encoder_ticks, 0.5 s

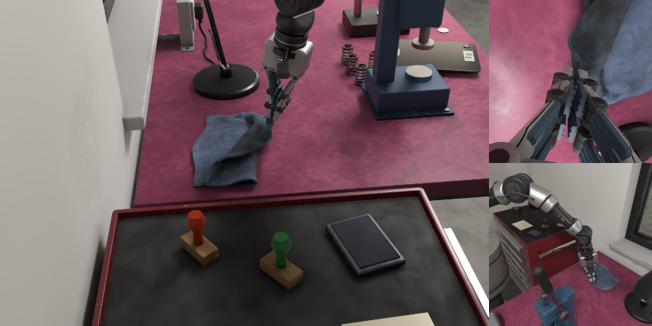R joints 53 62 71 4 36 67, 427 -503 895, 15 -12 -98, 83 -53 19, 2. Torso joints 124. Camera 633 531 1519, -10 -80 -59, -99 16 -4
2648,2751,2860,2096,2458,2806,2,124

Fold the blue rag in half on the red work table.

2624,2774,2741,2095,2424,2972,1,124
